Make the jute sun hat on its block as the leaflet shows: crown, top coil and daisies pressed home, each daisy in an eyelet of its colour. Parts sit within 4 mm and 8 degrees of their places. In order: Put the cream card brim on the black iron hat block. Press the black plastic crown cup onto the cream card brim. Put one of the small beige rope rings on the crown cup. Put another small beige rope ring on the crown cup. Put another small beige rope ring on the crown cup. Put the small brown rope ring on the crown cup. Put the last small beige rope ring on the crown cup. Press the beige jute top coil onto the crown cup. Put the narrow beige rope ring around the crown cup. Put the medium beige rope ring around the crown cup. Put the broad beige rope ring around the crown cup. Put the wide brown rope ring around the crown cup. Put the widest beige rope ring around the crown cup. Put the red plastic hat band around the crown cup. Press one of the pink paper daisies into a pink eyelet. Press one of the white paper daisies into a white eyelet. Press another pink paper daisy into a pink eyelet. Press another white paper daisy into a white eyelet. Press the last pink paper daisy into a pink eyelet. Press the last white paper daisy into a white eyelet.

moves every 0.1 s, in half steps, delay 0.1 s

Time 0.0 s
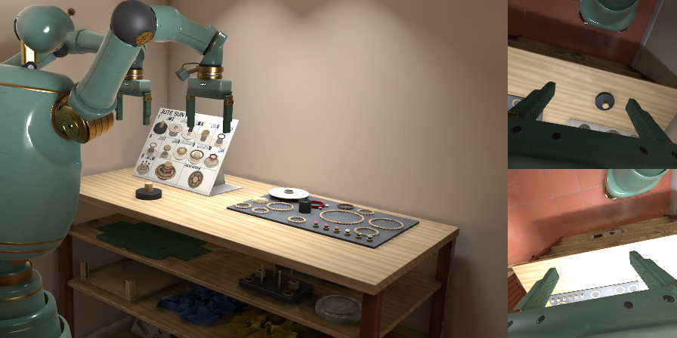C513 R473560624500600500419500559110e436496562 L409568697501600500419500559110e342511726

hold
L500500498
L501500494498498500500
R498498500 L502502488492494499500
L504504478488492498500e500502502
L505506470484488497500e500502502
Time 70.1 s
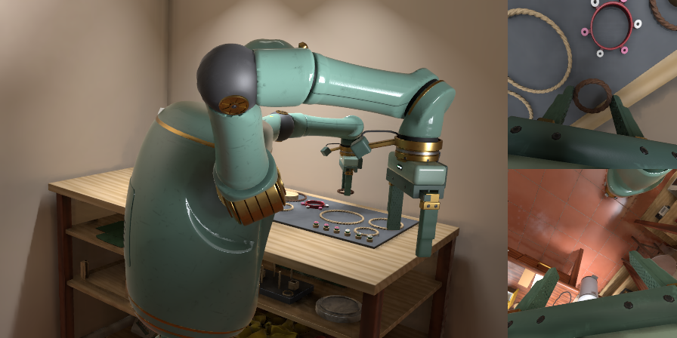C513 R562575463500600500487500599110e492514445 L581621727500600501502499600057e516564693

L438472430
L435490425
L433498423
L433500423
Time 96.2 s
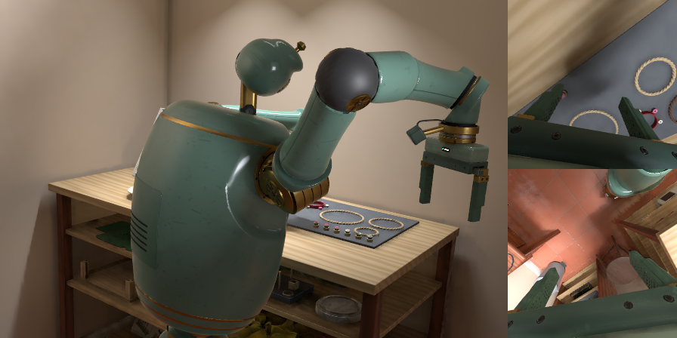C513 R593575508500600500453500588110e533514466 L544616685500600500494500600087e475562707

L602498454e610490476
L600500453
L600500453
L602502454
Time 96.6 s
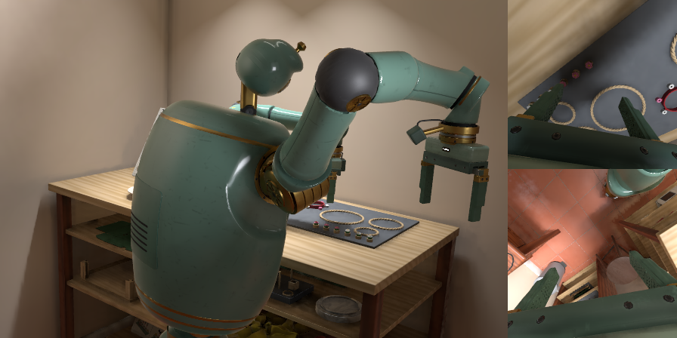C513 R593575508500600500453500588110e533514466 L568617674500600500494500600087e498560701

L602510454
L595522457
L573542467500500498500
L551556477
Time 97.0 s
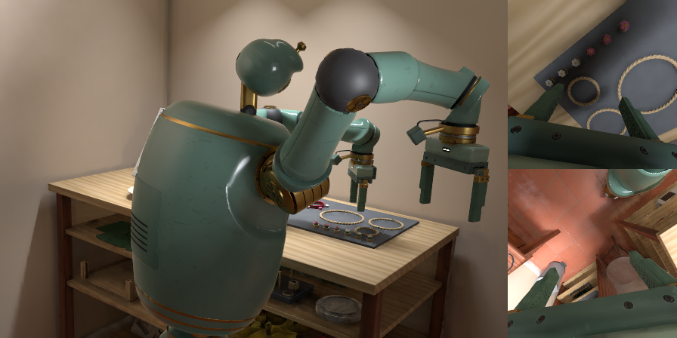C513 R593575508500600500453500588110e533514466 L585622666499600500493500600087e516564689

L526540491
L509514498
hold
hold
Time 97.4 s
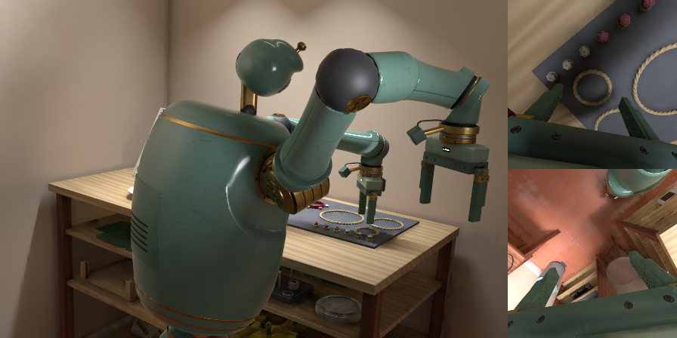C513 R593575508500600500453500588110e533514466 L588627665500600500493500600087e519567687

hold
hold
L500498502
hold
hold
L500498500
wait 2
L504524501
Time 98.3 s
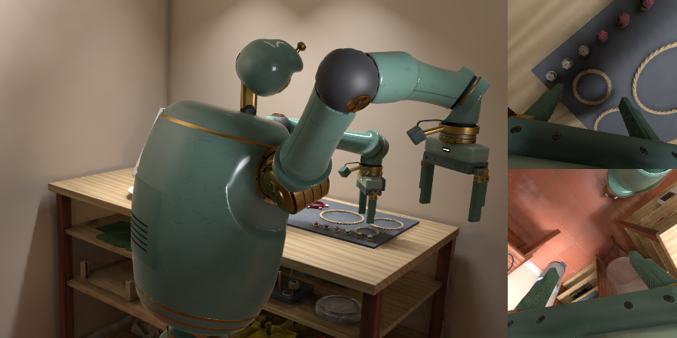C513 R593575508500600500453500588110e533514466 L588627665500600500493500600087e519567687

L508548501
L508552501
L502542500
L498524500
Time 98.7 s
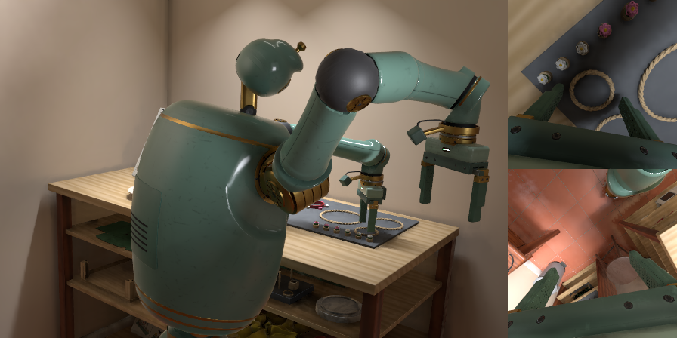C513 R593575508500600500453500588110e533514466 L590636666500600500493500600087e521573685

L498506500
hold
L500498500500500500460
L500498500500500500460
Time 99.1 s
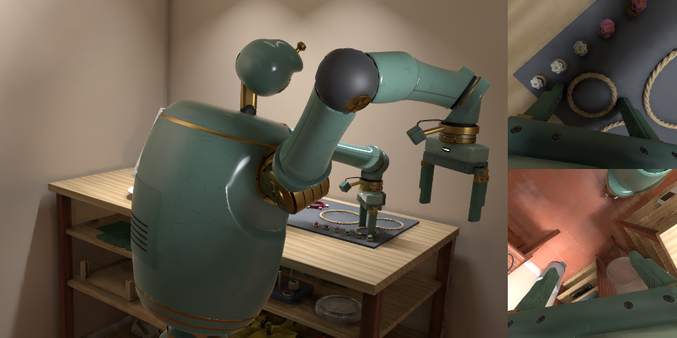C513 R593575508500600500453500588110e533514466 L590638666500600500493500600087e520574685

L498500500500500500460
L498500500500500500490
L500498500500500500490
L500498498500500500490
